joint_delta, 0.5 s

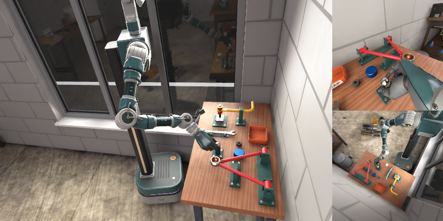R joints -24 50 -9 106 -14 -49 138, 435 -410 77, 63 17 -76, 26 -97 -1, 18, tips 15 22 124, 15 67 126, 6 44 74, -10 41 66, -21 39 60. Torso joints 845. Base. Camera 287 -1335 1010, -8 81 -58, 99 0 -14

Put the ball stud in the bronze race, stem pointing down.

R500500500500500500500483t502520496i503482495m500500494r500500495l501502495 B500500500
